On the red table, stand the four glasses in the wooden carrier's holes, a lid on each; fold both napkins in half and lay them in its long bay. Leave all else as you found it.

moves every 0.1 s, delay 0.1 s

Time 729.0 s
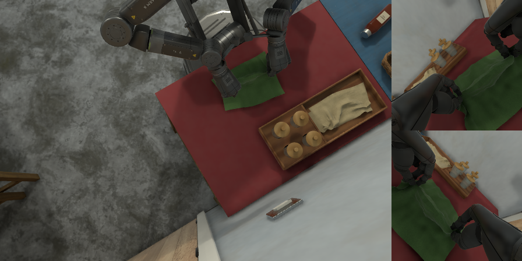C581 R525804338499600501568502426000t515538624i524548625m506549624r490543556l478542551e433735367 L564804359500600501467499594000t519451622i523439624m505461621r490457556l478458551e599774447

hold
hold
hold
R513487500 L512487501
R525474501 L524473502
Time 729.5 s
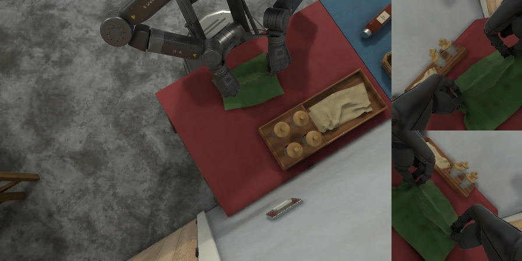C581 R525803338499600501568502426000t515538624i524548625m506549624r490543556l478542551e434735366 L564803359500600501467499594000t519451622i523439624m505461621r490457556l478458551e600774447

R533464501 L533464503
R537462502 L536463503
R541465502 L540466504
R544472502500499500500 L543471504e528490501
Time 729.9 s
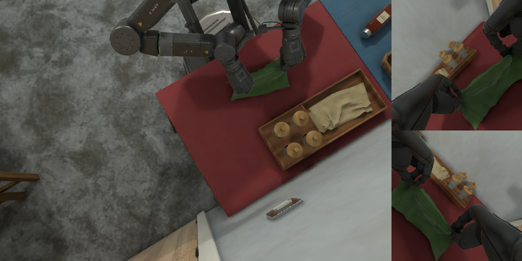C581 R539789339499600501568502426000t515538624i524548625m506549624r490543556l478542551e446746359 L578789361500600501467499594000t519451622i523439624m505461621r490457556l478458551e609771447

R548479502 L548479504e530489506
R552486502 L551486504e530490511
R554490503 L552492504e528491515
R554492504500500499500 L553493504
